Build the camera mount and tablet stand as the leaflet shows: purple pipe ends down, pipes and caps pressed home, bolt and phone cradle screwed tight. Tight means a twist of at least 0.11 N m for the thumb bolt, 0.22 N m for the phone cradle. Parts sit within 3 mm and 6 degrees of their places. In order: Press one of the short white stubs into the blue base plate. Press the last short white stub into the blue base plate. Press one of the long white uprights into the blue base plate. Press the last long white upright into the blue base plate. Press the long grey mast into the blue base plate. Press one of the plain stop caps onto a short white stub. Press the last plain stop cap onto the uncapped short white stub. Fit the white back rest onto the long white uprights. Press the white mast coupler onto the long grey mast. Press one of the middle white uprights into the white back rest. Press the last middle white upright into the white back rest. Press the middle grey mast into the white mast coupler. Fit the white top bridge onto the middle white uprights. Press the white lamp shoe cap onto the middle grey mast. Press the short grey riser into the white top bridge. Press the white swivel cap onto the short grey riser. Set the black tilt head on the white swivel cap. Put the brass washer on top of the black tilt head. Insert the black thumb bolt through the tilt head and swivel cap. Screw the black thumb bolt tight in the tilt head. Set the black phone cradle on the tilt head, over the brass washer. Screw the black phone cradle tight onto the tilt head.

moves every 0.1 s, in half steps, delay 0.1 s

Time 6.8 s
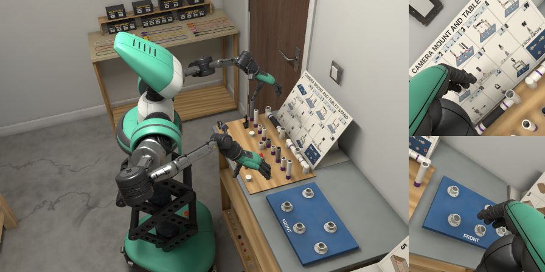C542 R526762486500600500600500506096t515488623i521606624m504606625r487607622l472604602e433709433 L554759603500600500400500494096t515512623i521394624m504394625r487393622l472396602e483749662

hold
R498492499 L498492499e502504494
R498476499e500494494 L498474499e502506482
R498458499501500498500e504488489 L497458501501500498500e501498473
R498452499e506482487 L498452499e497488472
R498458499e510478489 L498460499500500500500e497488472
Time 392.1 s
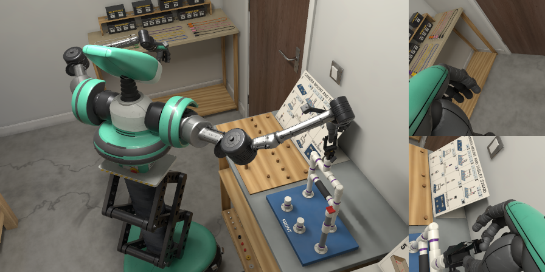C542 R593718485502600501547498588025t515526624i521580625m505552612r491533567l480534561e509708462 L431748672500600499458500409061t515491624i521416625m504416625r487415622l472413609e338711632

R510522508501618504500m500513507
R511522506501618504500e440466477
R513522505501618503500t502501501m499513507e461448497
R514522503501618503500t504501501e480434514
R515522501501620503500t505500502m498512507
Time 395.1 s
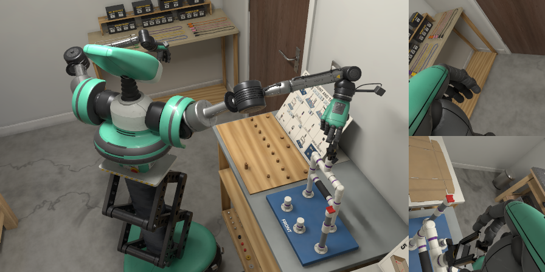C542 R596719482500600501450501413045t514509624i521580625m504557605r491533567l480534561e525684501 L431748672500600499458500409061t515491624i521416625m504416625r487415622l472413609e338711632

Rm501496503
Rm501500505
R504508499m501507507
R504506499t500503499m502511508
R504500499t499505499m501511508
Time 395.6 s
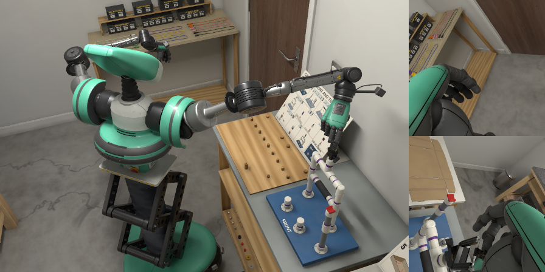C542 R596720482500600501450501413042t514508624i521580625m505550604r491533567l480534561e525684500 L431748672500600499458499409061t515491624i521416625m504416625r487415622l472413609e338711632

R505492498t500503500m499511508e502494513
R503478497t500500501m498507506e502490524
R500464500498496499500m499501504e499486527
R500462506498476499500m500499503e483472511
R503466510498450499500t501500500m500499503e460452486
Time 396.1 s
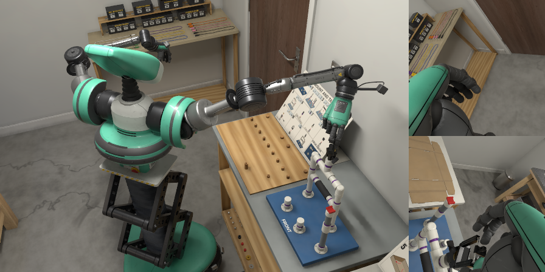C542 R597716482500600501451500413046t514511624i521581625m504563615r491533567l480534561e526683504 L432748672500600499458499409061t515491624i521416625m504416625r487415622l472413609e338711632

R504482508500422500500t501501500m500501503e433440456
R502494505500404500500m500502504e415444433
R499500504501394498500m500502504
R497500503501392498500m500502504e419494396
R497500503501424498500m499503504
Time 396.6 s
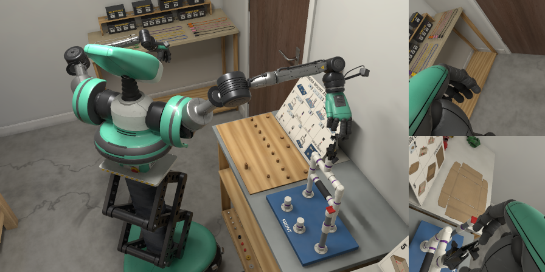C542 R598712484500600500518500402046t515512624i521581625m505564621r491533567l480534561e509670492 L432748672500600499458499409061t515491624i521416625m504416625r487415622l472413609e338711632

Rm499504503
R501500503500494500500
hold
R501500503
Rt500507501
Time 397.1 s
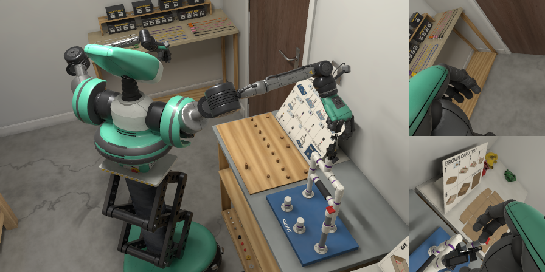C542 R598713484500600500550500413048t515512624i521581625m504568625r491533567l480534561e503672482 L432748672500600499458499409061t515491624i521416625m504416625r487415622l472413609e338711632

Rt500514500
Rt500513500
hold
hold
hold
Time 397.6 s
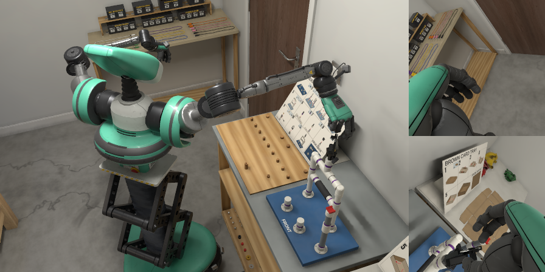C542 R598713484500600500549500413034t515525624i521581625m504569625r491533567l480534561e503672482 L432748672500600499458500409061t515491624i521416625m504416625r487415622l472413609e338711632

hold
hold
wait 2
R501514496e503514486
R501526492e507526475
R503534492498502499500e510530472
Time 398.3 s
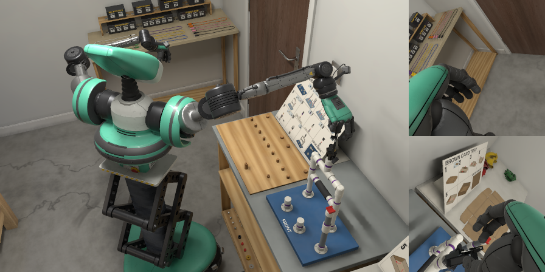C542 R598715484500600500549500413034t515526624i521581625m504569625r491533567l480534561e503674480 L432749672500600499458499409061t515491624i521416625m504416625r487415622l472413609e338711632

R501532496498504499500
R500524500500512500500
R500512500500522500500
R501504498500540500500
R501500496500554500500
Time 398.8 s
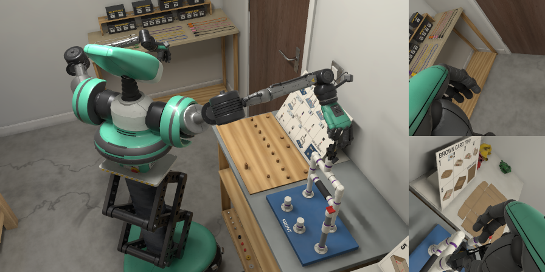C542 R598720483500600500534500406034t515526624i521581625m504569625r491533567l480534561e507677481 L432748672500600499458500409061t515491624i521416625m504416625r487415622l472413609e338711632

R499502496500560500500
R499502496500556500500
R499500496500536500500t502502500m501500501
Rm501499501
R498500499t503503501
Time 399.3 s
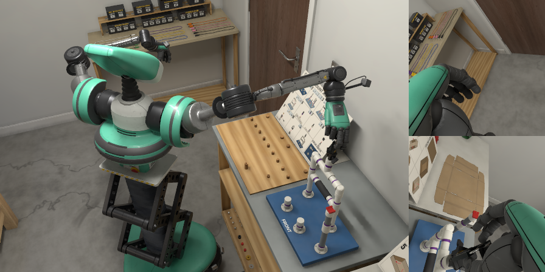C542 R598720482500600500497500400034t515526624i521581625m504569626r491533567l480534561e515678488 L432748672500600499458499409061t515491624i521416625m504416625r487415622l472413609e338711632

hold
R500500500500504500500m500498500
R501500498500528500500
R499502496500554500500e539518545
R498504493500568500500e547520565
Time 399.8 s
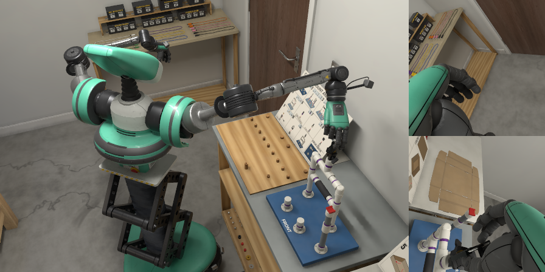C542 R597720482500600500485500401033t516527625i521581625m505568626r491533567l480534561e517679490 L431748672500600499458500409061t515491624i521416625m504416625r487415622l472413609e338711632

R498504495500566500500e548524569
R497500497500544500500
hold
hold
hold
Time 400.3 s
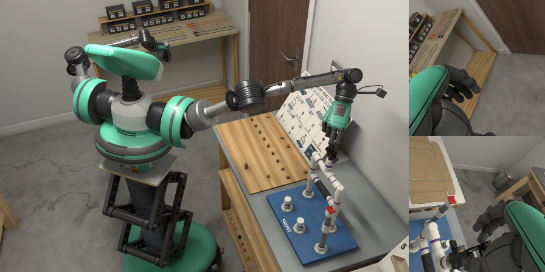C542 R597721481500600500449500414032t516527625i521581625m505568626r491533567l480534561e525684502 L432748672500600499458499409061t515491624i521416625m504416625r487415622l472413609e338712632

hold
hold
R502500501
R503500499
hold
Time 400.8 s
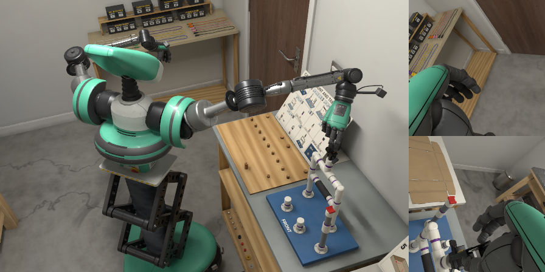C542 R597721481500600500449500414032t516527625i521581625m505568626r491533567l480534561e525684502 L432748672500600499458499409061t515491624i521416625m504416625r487415622l472413609e338712632

hold
R500500500
hold
R500498500500494500500
R500496500500480500500
R500488500500474500500
R500474500500480500500t497498498m499501499
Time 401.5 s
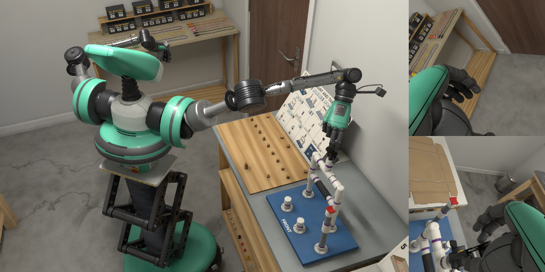C542 R597720481500600500455500411032t517527625i521581625m505568626r491533567l480534561e524682501 L432748672500600499458499409061t515491624i521416625m504416625r487415622l472413609e338712632

R499466502500488500500t498498498
R499464502500490500500t498498499
R501472504500470500500e475472492
R500486506500434500500t500500501e442454461
R498494506500406500500e418452432
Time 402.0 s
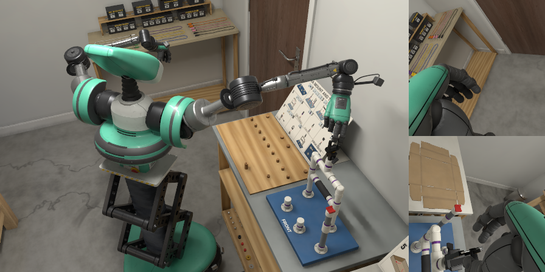C542 R598713482500600500472500404034t515526624i521581625m504569625r491533567l480534561e520678500 L432748672500600499458499409061t515491624i521416625m504416625r487415622l472413609e338711632

R494496504500388500500
R494496504500378500500
R496500505500374500500e416520399
R496500505500374500500
R496500505500376500500
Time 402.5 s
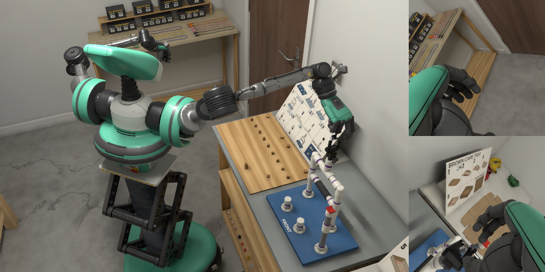C542 R597713483500600500564500423034t515526625i521581625m504569625r491533567l480534561e499673478 L431748672500600499458499409061t515491624i521416625m504416625r487415622l472413609e338711632

R495498502501376498500
R494498498502374501500
R495498496500374500500
R497498497500374500500
R497500497500376500500
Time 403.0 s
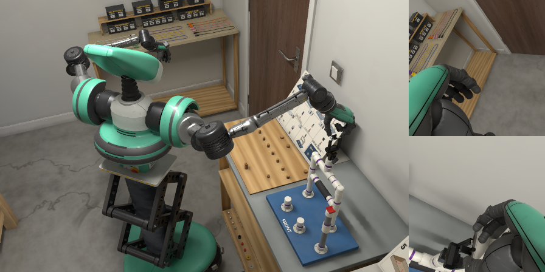C542 R595713483500600499597500524034t515526625i521581625m504569625r491533567l480534561e496695460 L431748672500600499458500409061t515491624i521416625m504416625r487415622l472413609e338711632

R499500497500384500500
R499500497499394502500
R499512497499424502500
R498530499499462502500
R496536499
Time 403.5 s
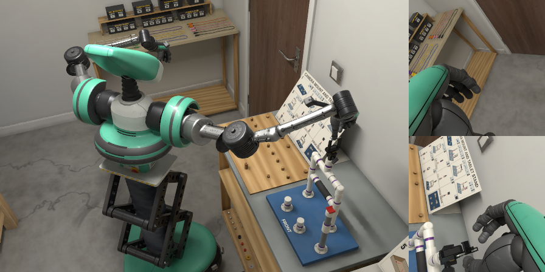C542 R595713483501600500537499593034t515526625i521581625m504569625r491533567l480534561e516702470 L432748672500600499459499409061t515491624i521416625m504416625r487415622l472413609e338711632

R497536497
R499526497
R500512500
hold
hold
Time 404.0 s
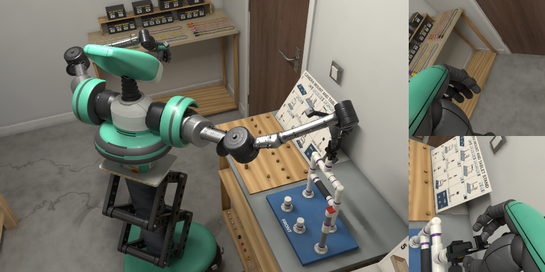C542 R595721482501600500533500594034t515526625i521580625m504569625r491533567l480534561e516707468 L432748672500600499458500409061t515491624i521416625m504416625r487415622l472413609e338711632

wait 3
R498498499
R498498499
hold
hold
R499500497500494500500
R499500497500490500500
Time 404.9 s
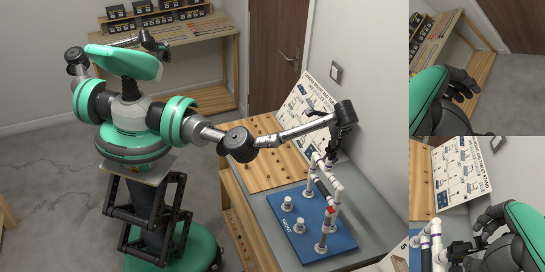C542 R594720482500600500533500594034t515526625i521581625m504569625r491533567l480534561e515706468 L432748672500600499458499409061t515491624i521416625m504416625r487415622l472413609e338711632

R498500499500490500500
hold
hold
hold
Rt500501500m500499500
hold
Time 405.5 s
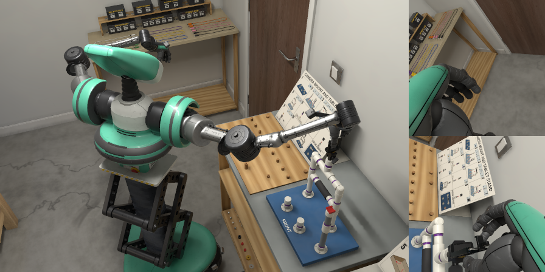C542 R594720482500600500528500596032t515527625i521580625m504568625r491533567l480534561e517706469 L432748672500600499458499409061t515491624i521416625m504416625r487415622l472413609e338711632

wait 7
R500498500500546500500e457502460
R501498503500590500500
R495498502503612499500
R494498504503612499500t501501500
R498500506503614499500m501498500e443498470
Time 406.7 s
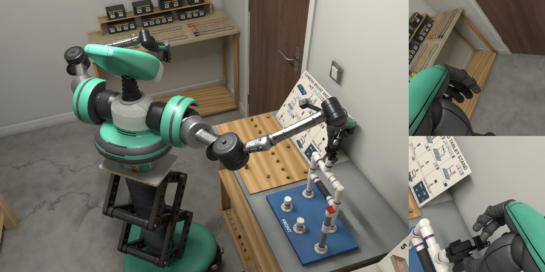C542 R594720482499600499571501571033t514527625i521580625m504568625r491533567l480534561e504706460 L432748672500600499458499409061t515491624i521416625m504416625r487415622l472413609e338711632

R502500507501610498500t503503499m501497500e480522485
R504500506501596496500t504504499e501518496
R503500503501580498500t506505498m499496499
R501500503501568498500t507507498m498495498
R501500503500560500500
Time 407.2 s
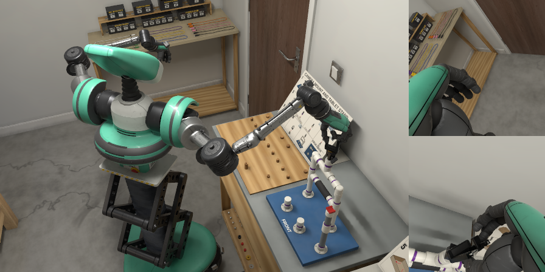C542 R594720484500600500599500484033t513526624i521580625m505568626r491533567l480534561e498704457 L432748672500600499458499409061t515491624i521416625m504416625r487415622l472413609e338711632

R501500503500556500500
R502500501500552500500t502502501m500499500
R502500501500546500500t505503501m500497499
R502500501500542500500t510505502m500496499
R502502501500536500500t518509500m499494498
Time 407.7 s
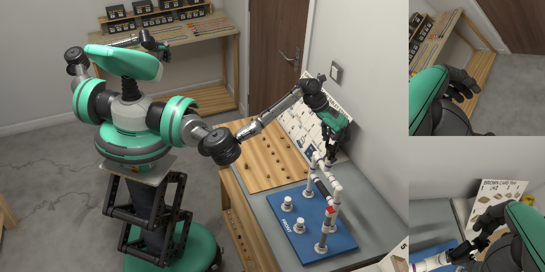C542 R595720484501600500584499446036t508524624i521580625m505569626r491533567l480534561e501699460 L432748672500600499458500409061t515491624i521416625m504416625r487415622l472413609e338711632

R502502501499530502500t524512498m498492497
R502502501499524502500t526514495m497490496
R502504501500518500500
R500502500500512500500
hold
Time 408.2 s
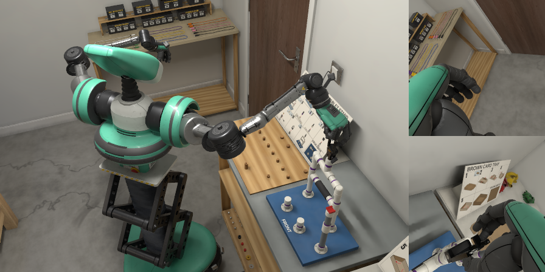C542 R595720484501600500570500428033t516527625i521580625m504570626r491533567l480534561e504696463 L432748672500600499458499409061t515491624i521416625m504416625r487415622l472413609e338711632

hold
hold
R500502500500490500500t499500500m500499500
R500502500500476500500t499500500m500499500l500499500
R497500501500468500500t500499500i500501500m500501500l500499500
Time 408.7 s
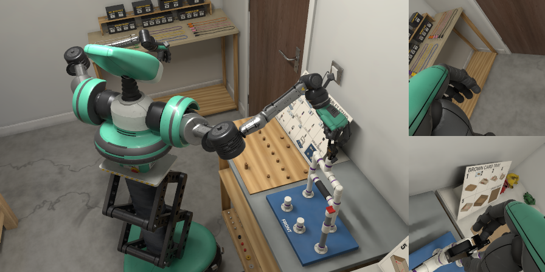C542 R595720484501600500573499432033t515527625i521580625m504569626r491533567l480534561e504696463 L432748672500600499458499409061t515491624i521416625m504416625r487415622l472413609e338711632

R497500501499464502500t502498500i500502500m500502500l500501500
R498500499500462500500t501497500i500503500m500503500l500501500
R500498500500466500500t500493500i500505500m500507500r500501500l500501500
R498498499500474500500t499486500i501510500m501511500r500502500l500502500
R498498499500482500500t500486500i502510501m502511500r500504498
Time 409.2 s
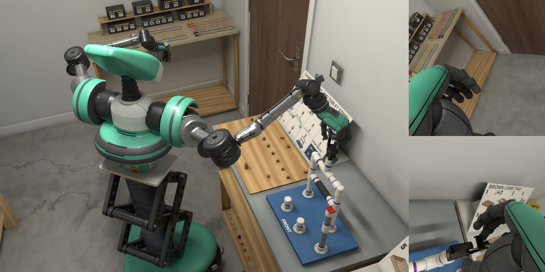C542 R595720484500600500591500458044t516522625i521585625m504575626r491533567l480535561e500700459 L432748672500600499458499409061t515491624i521416625m504416625r487415622l472413609e338711632

R500498500500488500500t500490500i502505501r500503500
R500494500500494500500i502500500r500503502l500502500
R499486502500496500500i501497500r500502500
R497474501500496500500i501496500r499502500
R499464502i500496500l500501500
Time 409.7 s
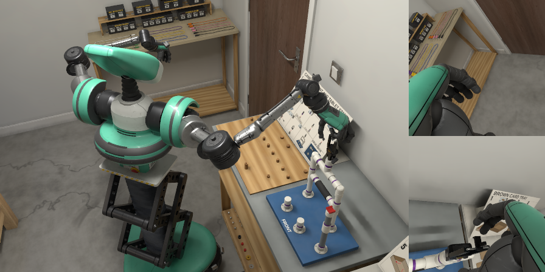C542 R594719484500600500594500466063t515509625i523591626m506584626r491538567l479538560e499701458 L432748672500600499458499409061t515491624i521416625m504416625r487415622l472413609e338711632

R498454499i500495500r500501500
R488446498i500496500l500501499
R472444497r500501499
R439462492e477516481
R410486486e455540464
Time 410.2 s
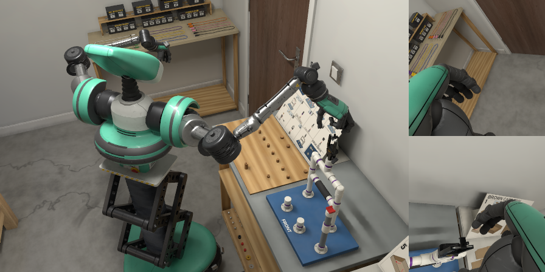C542 R590706484500600500594500466060t515509625i523585626m506584626r490539567l479539560e500698460 L432748672500600499458499409061t515491624i521416625m504416625r487415622l472413609e338711632

R394502483e449558459
R392506482500500500500e448556465
R407504487e464556475
R429504490e478544484
R461504497
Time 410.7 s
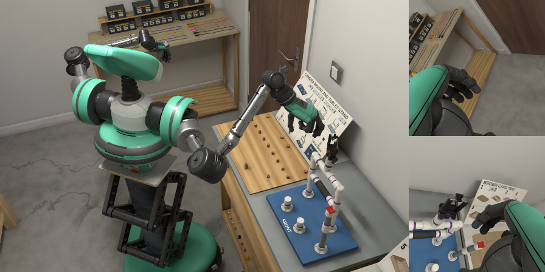C542 R564706480502600500594499466060t515509625i524585626m506584626r490540566l479539559e487713450 L431748672500600499458500409061t515491624i521416625m504416625r487415622l472413609e338711632

hold
hold
hold
hold
hold
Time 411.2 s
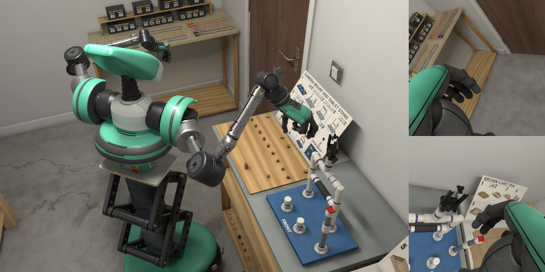C542 R562707480501600500594500466060t515509625i524585626m506584626r490540566l479539559e487714450 L432748672500600499458499409061t515491624i521416625m504416625r487415622l472413609e338711632

hold
hold
hold
hold
hold
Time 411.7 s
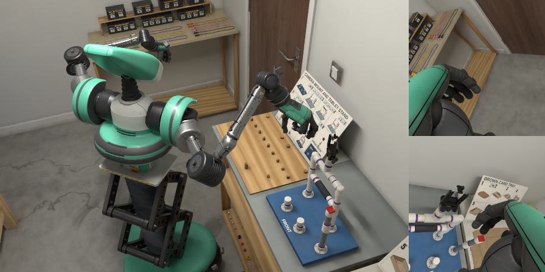C542 R562707480500600500594500467060t515509625i524585626m506584626r490540566l479539559e487714450 L432748672500600499458499409061t515491624i521416625m504416625r487415622l472413609e338711632

hold
hold
hold
hold
hold
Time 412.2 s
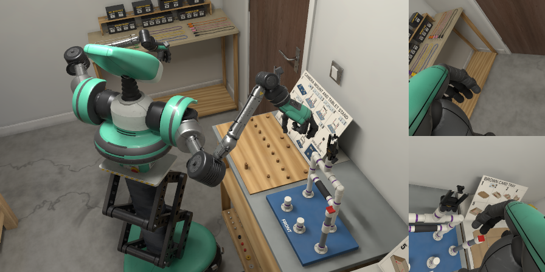C542 R562707480500600500594500467060t515509625i524585626m506584626r490540566l479539559e487714450 L432748672500600499458499409061t515491624i521416625m504416625r487415622l472413609e338711632

done
